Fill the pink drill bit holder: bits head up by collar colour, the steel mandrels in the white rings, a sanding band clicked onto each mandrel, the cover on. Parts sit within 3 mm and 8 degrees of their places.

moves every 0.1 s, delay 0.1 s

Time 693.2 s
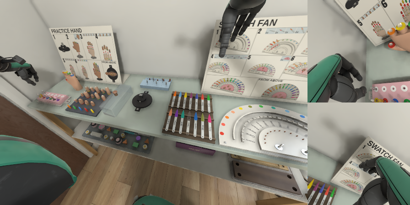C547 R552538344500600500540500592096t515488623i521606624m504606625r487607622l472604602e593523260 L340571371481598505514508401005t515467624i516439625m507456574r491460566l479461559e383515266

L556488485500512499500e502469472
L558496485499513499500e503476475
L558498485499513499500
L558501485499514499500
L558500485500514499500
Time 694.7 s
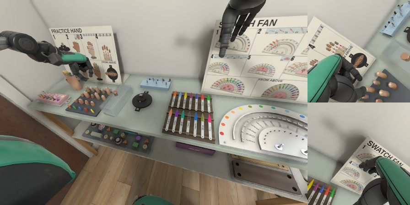C547 R552538344500600500540500592096t515488623i521606624m504606625r487607622l472604602e593523260 L426566359489598516445507417005t515467624i516439625m507456574r491460566l479461559e386501258

L557500515500514499500
L554500517500513499500
L547500517501511499500e506528539
L540500516501510499500e512512533
L540500516501510500500e521492531
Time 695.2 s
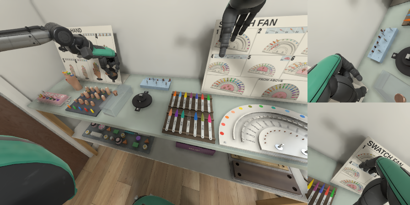C547 R552538344500600500540500592096t515488623i521606624m504606625r487607622l472604602e593523260 L452566367493598517429507430005t515467624i516439625m507456574r491460566l479461559e389512277

L545501518501510500500
L550506520500511499500
L551514521500511499500
L546524519501511499500
L535535514501510499500
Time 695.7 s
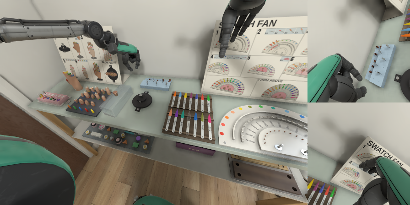C547 R552538344500600500540500592096t515488623i521606624m504606625r487607622l472604602e593523260 L475570377496598517417506444005t515468624i516439625m507456574r491460566l479461559e406506295

L521540508501508499500
L509535503
L503523501
L501511500
hold
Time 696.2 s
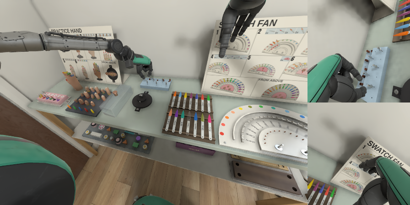C547 R552538344500600500540500592096t515488623i521606624m504606625r487607622l472604602e593523260 L483586380498598518413507452005t515468624i516439625m507456574r491460566l479461559e411512301

hold
hold
L499504499
L499508499
L499512499
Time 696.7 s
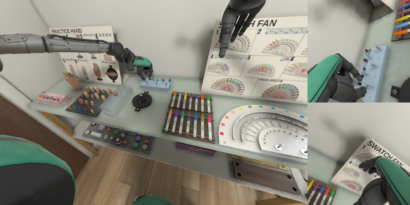C547 R552538344500600500540500592096t515488623i521606624m504606625r487607622l472604602e593523260 L483588380498598519413508452005t515468624i516439625m507456574r491460566l479461559e411512301

L500511500
L500509500
L500506500
hold
hold
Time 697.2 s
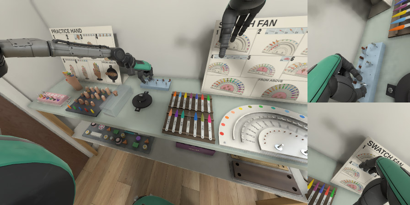C547 R552538344500600500540500592096t515488623i521606624m504606625r487607622l472604602e593523260 L482592380498598519413508452005t515468624i516439625m507456574r491460566l479461559e411513302

hold
Lt500495500i500505500
hold
Lt500495500i500505500
Lt500495500i501506500
Lt500495500i501506500
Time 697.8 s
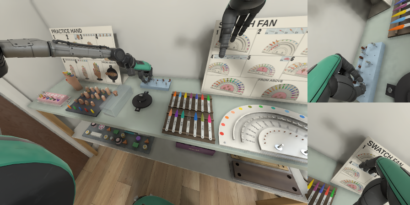C547 R552538344500600500540500592096t515488623i521606624m504606625r487607622l472604602e593523260 L482592380498598519413508452000t515462625i516444626m507456574r491460566l479461559e411513302

Lt500498499i500503499
Lt501497498i501504498m500500498r500500499l500500499
Li501504498m500500497r500500498l500500498
Li500501499m500500497r500500497l500500497
L500498500i500501499m500500497
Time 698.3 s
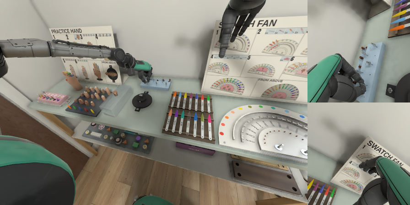C547 R552538344500600500540500592096t515488623i521606624m504606625r487607622l472604602e593523260 L483592380499598519413508452000t515464624i517447626m507456572r491460564l478461558e411513302

L500495499
L500492499i500500499r499499499
L499493499
L500496500
hold
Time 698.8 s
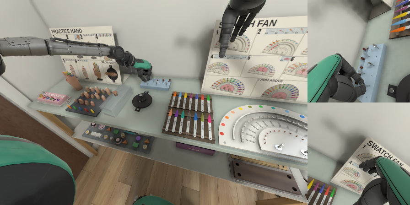C547 R552538344500600500540500592096t515488623i521606624m504606625r487607622l472604602e593523260 L482590380499598519413508452000t515464625i516448626m507456570r490459562l478461556e411513302

L500499500
hold
hold
hold
L500490500
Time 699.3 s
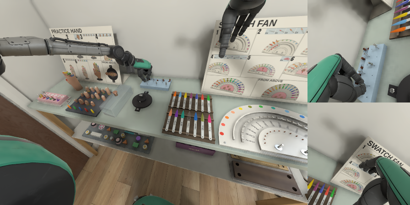C547 R552538344500600500540500592096t515488623i521606624m504606625r487607622l472604602e593523260 L482589380498598519413508452000t515464625i516448626m507456570r490459562l478461556e411513302

L499479499
L496463498500497500500
L490455495500494500500e491478483
L476455490500491500500
L461464484500490500500
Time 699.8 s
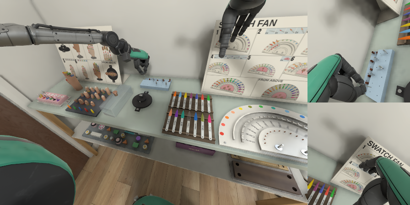C547 R552538344500600500540500592096t515488623i521606624m504606625r487607622l472604602e593523260 L478573378497598519416508446000t515464625i516448626m507456570r490459562l478461556e406506295

L449478479500488500500
L445489478499487500500
L451497480499488501500
L460499483499490501500e476513470
L463500484499490501500e486493469
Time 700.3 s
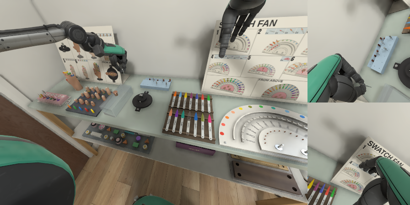C547 R552538344500600500540500592096t515488623i521606624m504606625r487607622l472604602e593523260 L455566368494598519428509431000t515464624i516448626m507456570r490459562l478461556e389513277

L455499482499488501500e492476463
L446499481499486501500e495470457
L440499482499484501500
L439500486499484501500
L439500491499484501500
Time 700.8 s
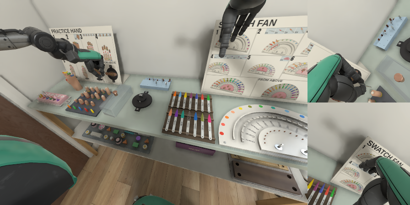C547 R552538344500600500540500592096t515488623i521606624m504606625r487607622l472604602e593523260 L429566360490598516447508416000t515464624i516448626m507456570r490459562l478461556e386501258

L439500494500484501500
L439500497500484501500
L439499500500484500500e502493488
L439500504499484500500
L439500508499484501500
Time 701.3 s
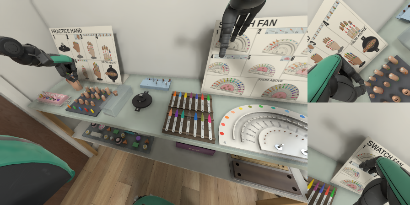C547 R552538344500600500540500592096t515488623i521606624m504606625r487607622l472604602e593523260 L398566358486598512472508404000t515464624i516448626m507456570r490459562l478461556e387499249

L440501511500484501500
L441500513500484501500
L442500515500484500500
L442500515500485500500t502494499i500500499r500500499l501499499
L442502516500486501500
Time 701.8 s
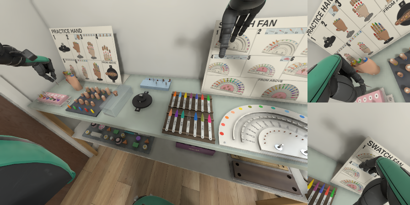C547 R552538344500600500540500592096t515488623i521606624m504606625r487607622l472604602e593523260 L369567364484598508499507400000t515464625i516448626m507456570r490459562l478461556e385503255

L441504516500486501500e499516524
L443509516501487501500
L446517515501488501500
L459530512500489501500
L471539507500491501500
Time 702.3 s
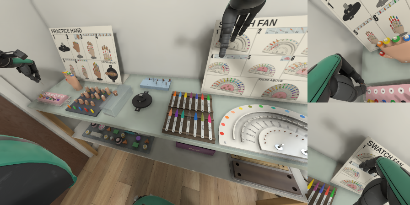C547 R552538344500600500540500592096t515488623i521606624m504606625r487607622l472604602e593523260 L342573371482598504520507402000t516464625i516448626m507456570r490459561l479460555e383515267

L486537504
L495528502501498501500
L501515501
hold
hold
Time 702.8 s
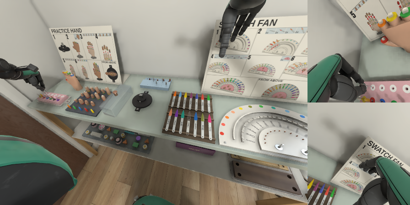C547 R552538344500600500540500592096t515488623i521606624m504606625r487607622l472604602e593523260 L338585372482598503525508403000t516464625i516448626m507456570r490459561l479460555e383521271

hold
L500500499
L500501499
L500503499
L500503500
L500503500
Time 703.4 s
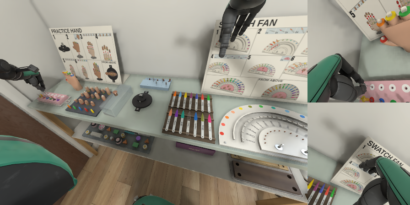C547 R552538344500600500540500592096t515488623i521606624m504606625r487607622l472604602e593523260 L338586372481598503525508403000t516464625i516448626m507456570r490459561l479460555e383521271

L500503500
L500503499
L500504499
L500505500
L500506500
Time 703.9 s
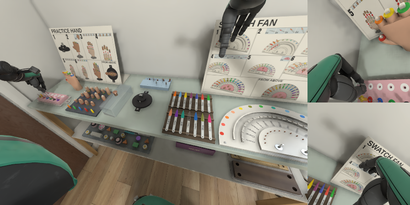C547 R552538344500600500540500592096t515488623i521606624m504606625r487607622l472604602e593523260 L338588371481598503525508403000t516464625i516448626m507456570r490459561l479460555e383522271

L500505500
L500505500
L500504500
hold
hold
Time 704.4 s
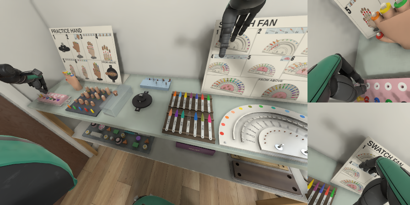C547 R552538344500600500540500592096t515488623i521606624m504606625r487607622l472604602e593523260 L338591372481598503525508403000t516464625i516448626m507456570r490459561l479460555e383523271

hold
hold
Lt500495499i500499500
Lt500498499i500499500
Lt500501500
Lt500501500
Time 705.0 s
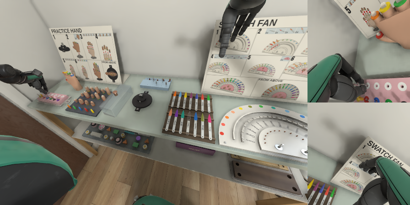C547 R552538344500600500540500592096t515488623i521606624m504606625r487607622l472604602e593523260 L338591372481598503525508403000t515465625i517448626m507456570r490459561l479460555e383523271

Lt500502500i499497501
Lt500502500i499496501
Lt501505499i499490500m500500501r500500501l500500501
Lt500503500i498488501m500500503r500500502l500500502
Lt500500499i499493499r500501503l500501503
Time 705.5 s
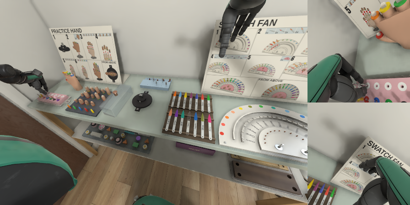C547 R552538344500600500540500592096t515488623i521606624m504606625r487607622l472604602e593523260 L338591372481598503525508403007t516470625i516440626m507456571r490459562l479460556e383523272

L500500500t500497500i500499499r500500502
L500498500t499498500i500501499m500500502r500500502
L500490500r500500502l500500501
L501479499500501500500
L503464498500504500500
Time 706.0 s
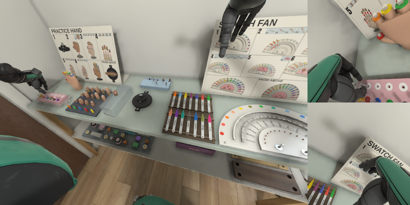C547 R552538344500600500540500592096t515488623i521606624m504606625r487607622l472604602e593523260 L338587372481598504524508403006t515468625i515438626m507456574r490460566l478461559e383521271

L507454495500507500500
L517451490500509500500
L529458485500510500500
L541473481500511500500e502468471
L550488480499512500500
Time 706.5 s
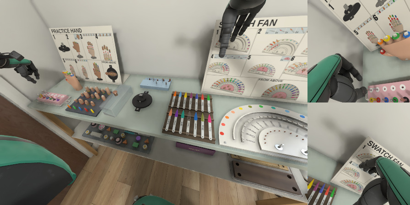C547 R552538344500600500540500592096t515488623i521606624m504606625r487607622l472604602e593523260 L349567367481598507509509401006t515468625i515438626m507456574r490460566l478461559e383509260

L557497486499512499500
L560500493499513499500
L561500500500514499500
L561500503500514499500e503494500
L561501506500514499500e503496506
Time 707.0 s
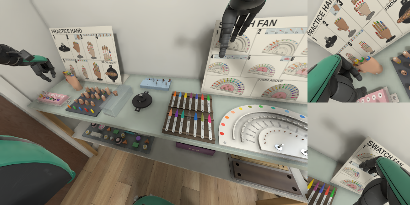C547 R552538344500600500540500592096t515488623i521606624m504606625r487607622l472604602e593523260 L378566364483598510487508401006t515468625i515438626m507456574r490460566l478461559e385502253

L560501507499514499500
L560501509499515499500
L559500510500515499500
L559500510500515500500
L559500510500514500500e502509521
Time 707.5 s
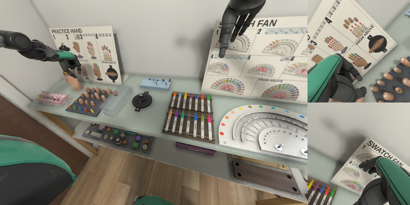C547 R552538344500600500540500592096t515488623i521606624m504606625r487607622l472604602e593523260 L408566369486598513463507407006t515468625i515438626m507456574r490460566l478461559e386504260

L559501510500514500500e502512524
L559501510500515499500e502518527
L560500510501515499500e502524529
L558501510501514499500e505526532
L554500510501513499500e510517531
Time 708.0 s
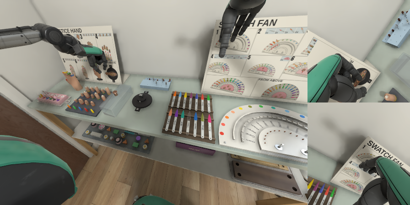C547 R552538344500600500540500592096t515488623i521606624m504606625r487607622l472604602e593523260 L437567374490598516441507420006t515468625i515438626m507456574r490460566l478461559e387513274

L550500509500512499500e517498528
L551499509500512500500
L556499510501513500500
L559500511501513499500
L560502511501512499500
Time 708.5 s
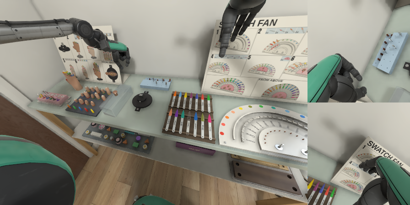C547 R552538344500600500540500592096t515488623i521606624m504606625r487607622l472604602e593523260 L464567380493598518425507434006t515468625i515438626m507456574r490460566l478461559e400507289

L559507510500512499500
L557515509500512499500
L548526508501511499500
L534537506501509499500
L519539504501506499500
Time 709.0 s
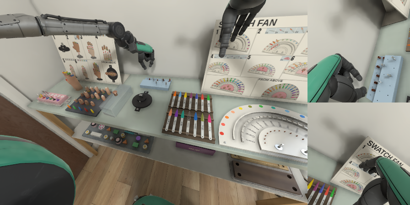C547 R552538344500600500540500592096t515488623i521606624m504606625r487607622l472604602e593523260 L489577384497598518414507449006t515468625i515438626m507456574r490460566l478461559e416508303

L507533502501503499500
L502520501
hold
hold
hold
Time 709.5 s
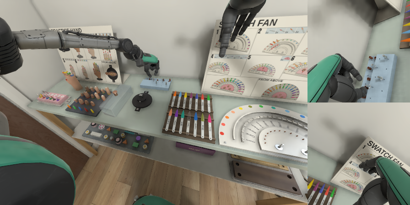C547 R552538344500600500540500592096t515488623i521606624m504606625r487607622l472604602e593523260 L491586385498598519413508452006t515468625i515438626m507456574r490460566l478461559e418512306

hold
L499504500
L499509499
L499512499
L499511500
L499509500
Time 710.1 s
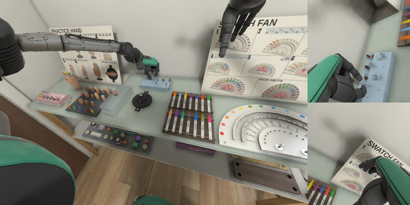C547 R552538344500600500540500592096t515488623i521606624m504606625r487607622l472604602e593523260 L491590385498598519413508452006t515468625i515438626m507456574r490460566l478461559e419513306

L500507500
hold
hold
hold
Lt501494500i501506500
hold
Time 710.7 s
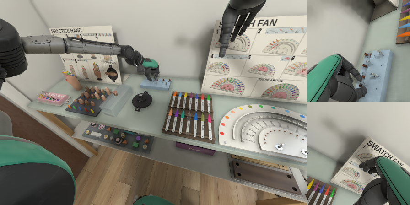C547 R552538344500600500540500592096t515488623i521606624m504606625r487607622l472604602e593523260 L491592385498598519413508452005t515467625i515439626m507456574r490460566l478461559e419514307

Lt500494500i501506500
Lt500494500i501506500
hold
Lt500496498i500505498m500500499r500500499
L500499500m500500497r500500498l501500498
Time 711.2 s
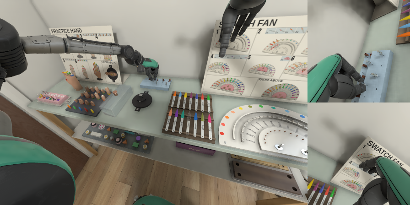C547 R552538344500600500540500592096t515488623i521606624m504606625r487607622l472604602e593523260 L491592385498598519413508452000t515462625i516445627m507456574r490460566l478461559e419514307

L500498500t501496498r500500497
L500495500m500500497l501500498
L500492499
L500493499m500500498r500499498l500499499
hold
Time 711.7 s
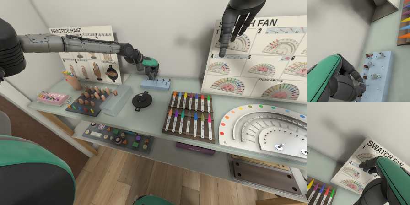C547 R552538344500600500540500592096t515488623i521606624m504606625r487607622l472604602e593523260 L491589385498598519413508452000t515462625i516445626m507456570r490460563l479461557e418513306

hold
hold
L500490500
L499478499
L496462498500497500500e495481490
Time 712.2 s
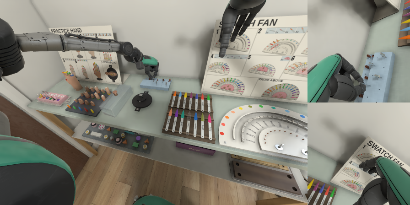C547 R552538344500600500540500592096t515488623i521606624m504606625r487607622l472604602e593523260 L491586385498598519413508452000t515462625i516445626m507456569r490459562l479460556e418512305

L489454495500494500500e491474484
L476455489500492500500
L460465483500490500500
L449478480500488500500
L445488478499487500500
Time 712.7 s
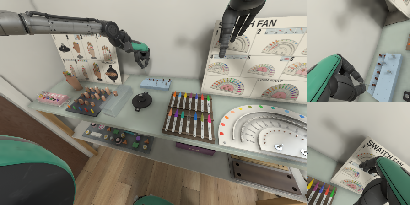C547 R552538344500600500540500592096t515488623i521606624m504606625r487607622l472604602e593523260 L476568379496598520421509439000t515462625i516445626m507456569r490459562l479460556e406503293

L443496477499486501500e460507462
L443499477499485501500e463510461
L444500478499485501500e471504460
L443500479499485501500e480493458
L441500482499485501500e489483458
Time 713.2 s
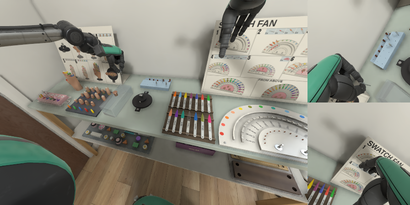C547 R552538344500600500540500592096t515488623i521606624m504606625r487607622l472604602e593523260 L449566368492598518438509422000t515462625i516445626m507456569r490459562l479460556e390505273

L439499485499484501500e495479461
L439499488499484501500
L438500491499484501500
L437501494499483501500
L437500498499483501500
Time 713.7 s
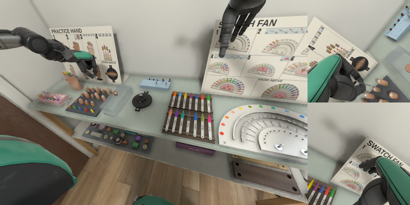C547 R552538344500600500540500592096t515488623i521606624m504606625r487607622l472604602e593523260 L419566362488598514462508408000t515462625i516445626m507456569r490459562l479460556e388498256

L438499501500484501500
L439500503500484501500e501496494
L439500506500484501500e501498500
L439501508499484501500e500502505
L440501510500485500500e498507508
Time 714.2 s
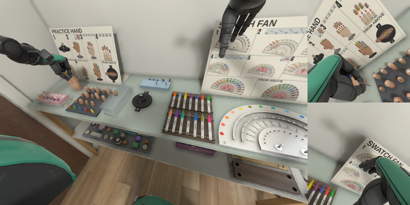C547 R552538344500600500540500592096t515488623i521606624m504606625r487607622l472604602e593523260 L388566363484598509489508401000t515462625i516445626m507456569r490459562l479460556e388498254

L440501510500486501500e497509511
L440500511500486501500e496511513
L440503510500486501500e496515516
L441509510501487500500e495519519
L445518510500488501500
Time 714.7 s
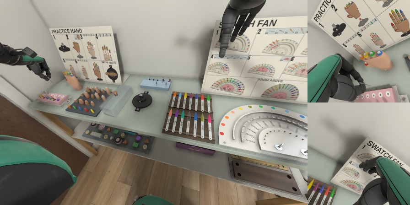C547 R552538344500600500540500592096t515488623i521606624m504606625r487607622l472604602e593523260 L358568367483598505513507401000t515462625i516445626m507456569r490459562l479460556e385505260

L457529508500489501500
L471539505500491501500
L485537503501495501500
L495528502501498501500
L500515500
